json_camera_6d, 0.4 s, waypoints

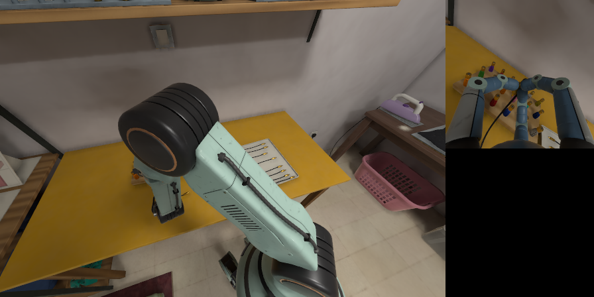R -296 45 629, -52 -56 65, 85 -40 34, 4, tips 0 -11 132, 8 6 132, -5 8 132. Base. Head -34 49. Camera 713, 0 -66 -75
{"arm": {"position": [-0.296, 0.045, 0.629], "rotation": [-0.071, -0.725, -0.685, 0.853, -0.400, 0.335], "gripper": 0.004, "thumb": [0.000, -0.011, 0.132], "index": [0.008, 0.006, 0.132], "middle": [-0.005, 0.008, 0.132]}, "base": [0.000, 0.000, 0.000], "head": [-0.594, 0.852]}

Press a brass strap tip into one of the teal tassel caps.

{"arm": {"position": [-0.252, -0.018, 0.706], "rotation": [-0.062, -0.685, -0.726, 0.936, -0.294, 0.196], "gripper": 0.000, "thumb": [0.000, 0.003, 0.123], "index": [-0.008, -0.004, 0.118], "middle": [0.008, -0.005, 0.118]}, "base": [0.000, 0.000, 0.000], "head": [-0.593, 0.851]}
